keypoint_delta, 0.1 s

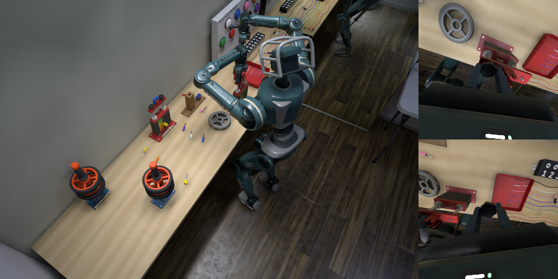R 201 1188 1600, -1 100 -1, 17 1 98, 33. L 171 1240 1367, 0 100 1, 41 -1 91, 32. Base. Camera 1521, -1 81 59, 100 1 0

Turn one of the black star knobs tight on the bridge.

R500500500505500532494500468 L500501500497500490503500510 B500500500
